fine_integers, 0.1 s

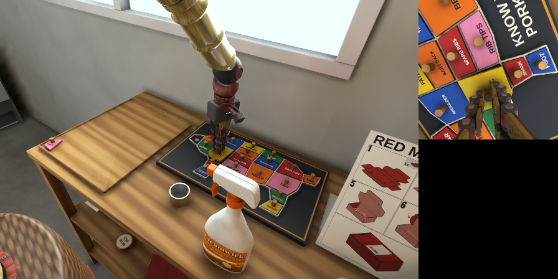R 699 97 920, 0 0 -100, -98 20 -1, 10. Base. Camera 216 -310 1450, 57 54 -63, 72 -69 6
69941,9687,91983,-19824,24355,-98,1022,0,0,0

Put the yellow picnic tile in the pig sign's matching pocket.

70000,9653,91695,-20201,23953,-140,2,-7,-7,1
